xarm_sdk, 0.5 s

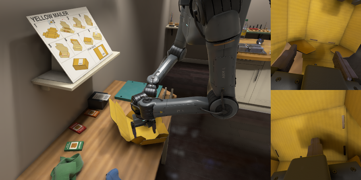R 245 0 836, 7 22 -97, 30 -93 -19, 0. L 243 150 910, -12 -4 -99, -93 -34 13, 94. Base. Camera 195 824 1569, 12 -85 -51, -99 -14 0
right.set_servo_cartesian([245.5, 0.3, 836.4, -169.2, -7.4, 16.6])
right.set_gripper_position(0)
left.set_servo_cartesian([243.5, 150.0, 909.5, 172.7, -0.1, -70.0])
left.set_gripper_position(847)
base.move(0.0, 0.0, 0.0)

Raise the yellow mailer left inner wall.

right.set_servo_cartesian([244.9, 1.1, 827.4, -169.1, -7.8, 16.5])
left.set_servo_cartesian([209.7, 137.4, 902.1, 170.1, -0.2, -74.1])
base.move(0.1, 0.1, 0.0)
